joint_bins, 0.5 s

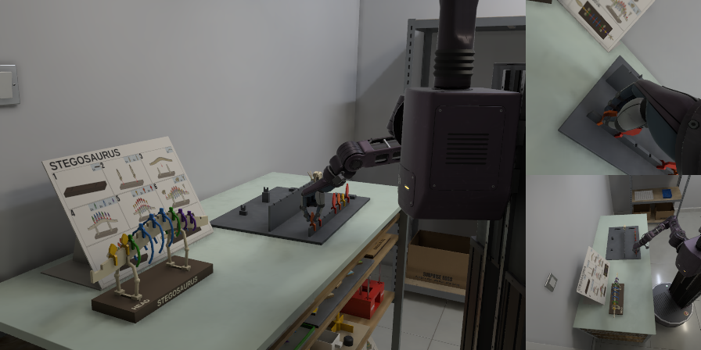R joints 110 128 -130 136 37 -55 49, 263 -410 58, 1 0 -100, 91 -40 1, 5, tips 13 31 105, 20 48 106, 6 48 106, -8 34 55, -18 33 50. Torso joints 666. Base. Camera 342 908 474, 4 -97 -22, -100 -4 0

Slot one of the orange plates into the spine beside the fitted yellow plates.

128 128 128 128 128 128 128 0 129 136 125 127 123 126 127 124 126 128 128 126 129 128 126 128 128 128 128
